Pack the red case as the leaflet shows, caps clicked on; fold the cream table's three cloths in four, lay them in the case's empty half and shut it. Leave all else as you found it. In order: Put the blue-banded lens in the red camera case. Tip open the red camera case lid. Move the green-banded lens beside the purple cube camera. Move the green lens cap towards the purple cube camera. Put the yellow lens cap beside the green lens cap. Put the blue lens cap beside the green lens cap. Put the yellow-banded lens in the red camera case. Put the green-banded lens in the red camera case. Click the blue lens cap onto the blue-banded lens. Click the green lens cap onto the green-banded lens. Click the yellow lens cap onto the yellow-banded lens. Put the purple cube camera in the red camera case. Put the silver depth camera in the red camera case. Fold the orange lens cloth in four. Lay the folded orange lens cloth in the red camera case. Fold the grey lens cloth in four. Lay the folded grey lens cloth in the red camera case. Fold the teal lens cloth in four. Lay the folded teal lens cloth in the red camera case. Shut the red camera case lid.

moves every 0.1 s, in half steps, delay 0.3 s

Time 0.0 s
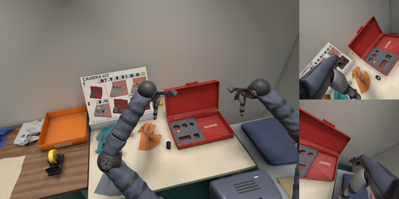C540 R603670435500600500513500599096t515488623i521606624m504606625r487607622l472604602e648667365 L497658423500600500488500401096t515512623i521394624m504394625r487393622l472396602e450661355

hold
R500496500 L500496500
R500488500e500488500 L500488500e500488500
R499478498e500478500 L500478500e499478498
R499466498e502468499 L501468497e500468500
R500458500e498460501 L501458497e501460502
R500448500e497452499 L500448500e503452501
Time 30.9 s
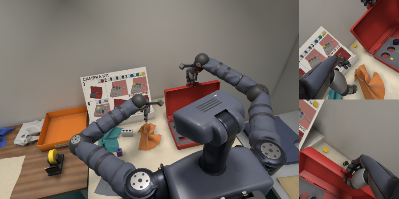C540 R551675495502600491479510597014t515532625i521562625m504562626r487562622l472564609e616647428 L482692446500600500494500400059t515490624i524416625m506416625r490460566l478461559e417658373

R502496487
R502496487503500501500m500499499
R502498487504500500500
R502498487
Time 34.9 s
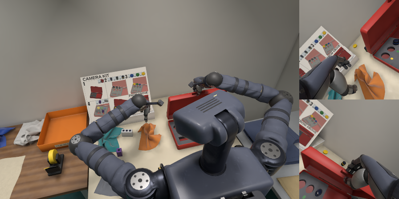C540 R556674470496598517480482596014t515532625i521561625m504561625r487562621l472564609e639650418 L482692446500600500494500400059t515490624i524416625m506416625r490460566l478461559e417658373

R502502487503500501500
R502502487504500500500
R502502487504500500500
R503502489503500501500
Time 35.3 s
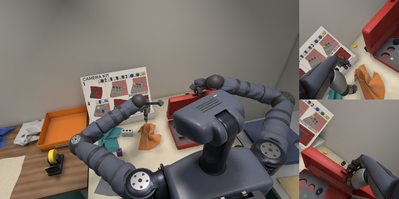C540 R556674468496598519480480596014t515532625i521561625m504561625r487562621l472564609e640650417 L482692446500600500494500400059t515490624i524416625m506416625r490460566l478461559e417658373

R503502489503500501500
R502504487503500501500
R502504487503500501500
R503502489503500501500
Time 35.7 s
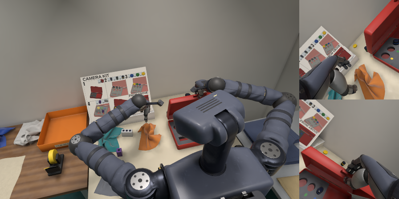C540 R557675465495597522480477595014t515532625i521561625m504561625r487562621l472564609e642651416 L482692446500600500494500400059t515490624i524416625m506416625r490460566l478461559e417658373

R501502488504500500500
R501504488
R502504487503500501500
R503504489504500503500
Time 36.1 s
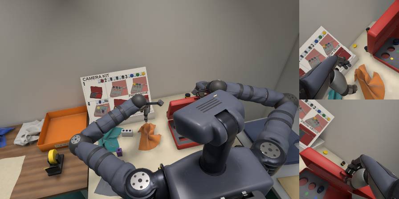C540 R557675463495597525480475595014t515532625i521561625m504561625r487562621l472564609e643652415 L482692446500600500494500400059t515490624i524416625m506416625r490460566l478461559e417658373

R503504489
R503504489503500501500
R503502489504500500500
R501504488504500500500
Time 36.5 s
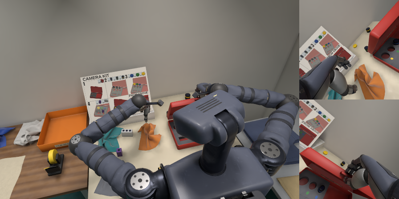C540 R558676461494596527481472594014t515532625i521561625m504561625r487562621l472564609e645652414 L482692446500600500494500400059t515490624i524416625m506416625r490460566l478461559e417658373

R501504488503500501500
R503504489503500501500
R503504489503500501500
R503506489503500501500
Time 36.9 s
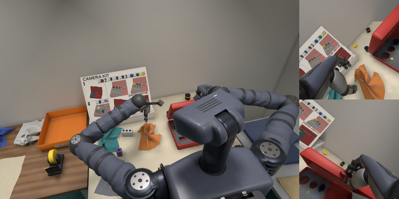C540 R558677458494595530481470593014t515532625i521561625m504561625r487562621l472564609e646653413 L482692446500600500494500400059t515490624i524416625m506416625r490460566l478461559e417658373

R502506487504500500500
R501504488504500500500
R501502493
R501502497t500501499
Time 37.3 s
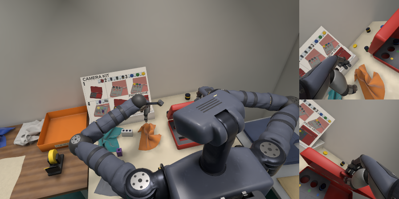C540 R559678456493594532481467592014t515532625i521561625m504561625r487562621l472564609e647654412 L482692446500600500494500400059t515490624i524416625m506416625r490460566l478461559e417658373

hold
hold
R500498500t500499500i500501500m500501500r500501500l500501500 L500498500
L505490504500502500500
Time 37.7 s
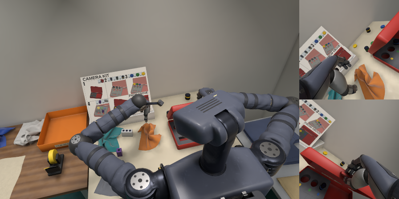C540 R559679455493594533481466592014t515532624i521561625m504561625r487562621l472564609e647654412 L482692446500600500494500400059t515490624i524416625m506416625r490460566l478461559e417658373

R499498503t500497500i500503500m500503500r500503500l500503500 L510480510500506500500
R500500504t500497500 L516470517500508500500
R500500504t500495500i500504500m500504500r500504500l500504500 L518464520500510500500
R500500504 L518460520500512500500
R498500505t500496500i500504500m500504500r500504500l500504500 L518462520500512500500
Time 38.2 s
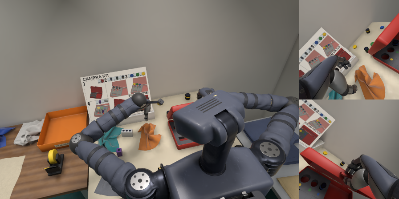C540 R559678455493594533481466592018t515530624i521563625m504563625r487564621l472566609e647654412 L484689448500600500492500400059t515490624i524416625m506416625r490460566l478461559e419657376

R497500504498500501500t500497500 L519462522500510500500
R497500504t500496499i500504500m500504500r500504500l500504500 L519466524500510500500
R500500504t501496499 L522472524500510500500
R500500504499500498500t501496500i500504500m500504500r500504500l500504500 L525478525502510499500
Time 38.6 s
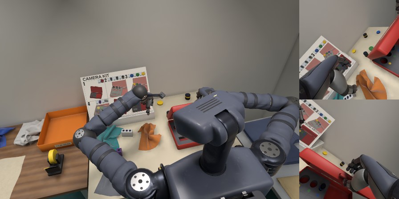C540 R559679456493594533481466592028t515524624i521567625m504568625r487568621l472570609e647654412 L487681452500600499483499401059t515490624i524416625m506416625r490460566l478461559e423653380

R500500504t501497500 L527486529502510499500
R497500504t500496500i500504500m500504500r500504500l500504500 L529492532500512500500
R498500505 L531496533500512500500
R500500504498500501500t500496500i500504500m501504500r500504500l500504500 L532498535500510500500
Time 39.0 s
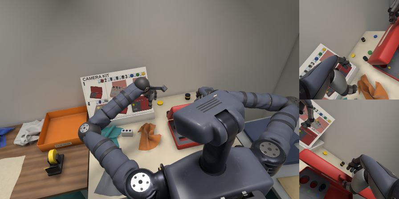C540 R558679457494595532481467593038t515519624i521572625m504572625r487572621l472574609e646654412 L492676458500600500476500403059t515490624i524416625m506416625r490460566l478461559e428651385

R500500504 L532500535500510500500
Rt500497500i500504500m500504500r500504500l500504500 L531500533502510499500e533492523
R497500504 L531500533502510499500
R497498504t500497500i500504500m500504500r500504500l500504500 L531500533502510499500
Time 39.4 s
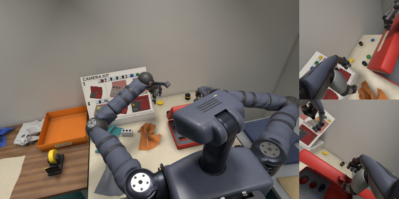C540 R558679458493595531481468593047t515514624i521576625m504576625r487576621l472578609e646654413 L499675465500600499468499405059t515490624i524416625m506416625r490460566l478461559e436651391

R500500504499500498500 L534500534500510500500
R500500504t500497501i500504500m500504500r500504500l501503500 L532500535500510500500
R498500505l501503500 L532498535503510501500
R498498505498500501500i500503500m500503500r500503500 L531500533503508501500
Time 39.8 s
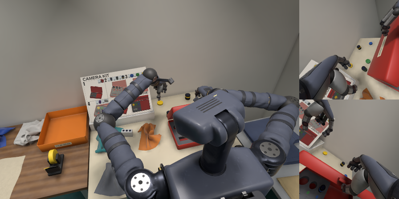C540 R558679459493595531481468593053t515511624i521579625m504579625r487580621l472582609e646654413 L505675471500600499461499408059t515490624i524416625m506416625r490460566l478461559e441650395

Rl500502500 L525500525500506500500
Rt501502500 L516500517500504500500
R500500500
Rt500503500 L501500502502502499500
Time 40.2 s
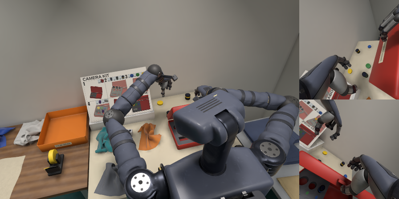C540 R558678460494595530481469593062t515506625i521584625m504584625r487584621l473586609e645654413 L513675480500600499454499411059t515490624i524416625m506416625r490460566l478461559e453649401

hold
Rt500503499 L500500500
R498500501
L497500499
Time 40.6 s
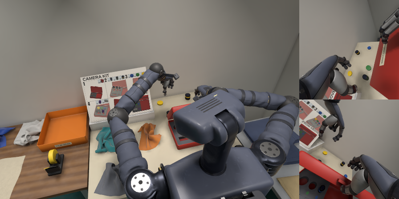C540 R558678460494595530481469593061t515507625i521584625m504584625r487585621l473587609e646654413 L514675481500600500453500412059t515490624i524416625m506416625r490460566l478461559e454649401

Rt500502500 B500500498
R496500500 L496500497500498500500 B500500497
R496500500500498500500 L496498497 B500500495
R496500500 L493498499 B500500494
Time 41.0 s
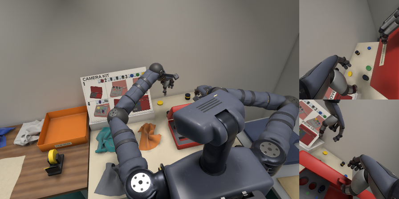C540 R558679460494595530481469593060t515509624i521584625m504584625r487585621l473587609e645654413 L514675481500600500453500412059t515490624i524416625m506416625r490460566l478461559e454650401

R494498501500498500500 L491500500500498500500 B500500493
R489498501 L487500498 B500500492
R485500501500498500500t500500501 L485500497500498500500 B500500490
R485500501500496500500 L482500496500496500500 B500500489
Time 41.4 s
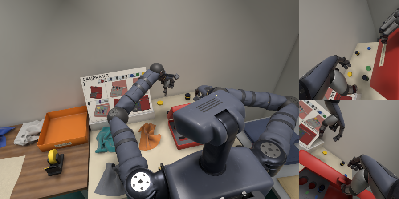C540 R559679460494595530481469593059t515510624i521584625m504584625r487585621l473587609e646654412 L515675481500600500452500412059t515490624i524416625m506416625r490460566l478461559e454650402

R483500502500496500500 L480500497 B500500488
R480500501500496500500 L476500497500496500500 B500500487
R477500503500496500500 L473500496500494500500 B500500486
R474500503500494500500 L469500494500494500500 B500500486
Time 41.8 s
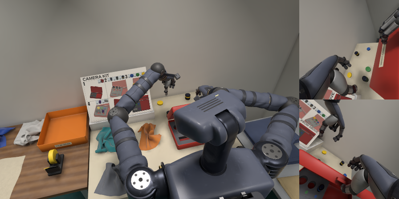C540 R560679460494595530482469593059t515509625i521584625m504584625r487585621l473587609e647654411 L517675481500600500452500412059t515490624i524416625m506416625r490460566l478461559e454650403

R472500503500494500500t500501499 L468500495500494500500 B500500485
R472500503500494500500 L467500493498494501500e476494490 B500500483
R471498504500494500500 L467500493498494501500e472496486 B500500482
R470498503500494500500t499500500 L465498494500494500500e474496489 B500500481
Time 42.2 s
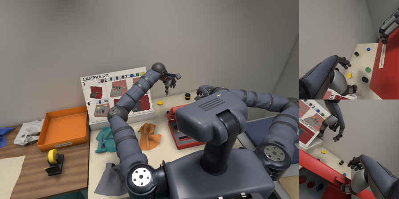C540 R560679460494595530482469594060t515509625i521584625m504584625r487585621l473587609e647654410 L517675482500600500451500413059t515490624i524416625m506416625r490460566l478461559e453650405

R465498503500492500500 L460498494500494500500 B500500481
R463500504500492500500 L456500494500494500500 B500500480
R462500505500492500500 L455502492500492500500 B500500479
R462500505501492502500 L455500492500492500500 B500500478
